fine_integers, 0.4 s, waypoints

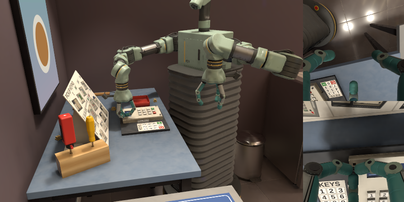R 562 -7 908, 0 0 -100, -87 -50 0, 5, tips 0 -10 132, 10 5 132, -9 5 133. L 342 384 1048, 0 0 -100, 17 99 0, 75, tips 0 45 147, 40 -23 147, -40 -23 147. Base. Camera 1113 1091 1446, -51 -78 -35, -83 56 -4
56158,-651,90787,-27198,15667,31,528,0,-1035,13250,972,502,13245,-931,514,13251,34199,38406,104822,2682,31300,-73,7535,0,4543,14713,3960,-2306,14675,-3976,-2268,14665,0,0,0

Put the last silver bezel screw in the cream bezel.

56129,-741,89995,-27232,15706,274,25,0,-873,13142,704,363,13082,-660,360,13049,34204,38368,104830,2685,31299,-51,7594,0,4492,14705,3989,-2333,14678,-4007,-2290,14669,1,-2,-2
